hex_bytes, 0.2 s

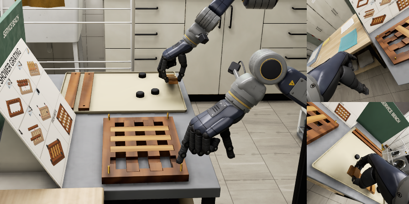R 80 592 1545, 0 100 0, -100 0 -7, 28, tips 15 26 124, 24 68 125, 6 68 125, -10 42 56, -22 42 51. L 123 520 882, 0 100 0, 98 0 22, 71, tips 15 12 123, 16 -105 124, 6 -44 75, -10 -40 67, -21 -39 61. Base. Camera 1545, 1 41 91, 100 -2 0

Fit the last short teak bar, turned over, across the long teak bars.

800800800800800800DCF8008008008008008008008008008008008008008008008008008008008008003FE8008008008008008008008008008007FF7F4800800800800800800
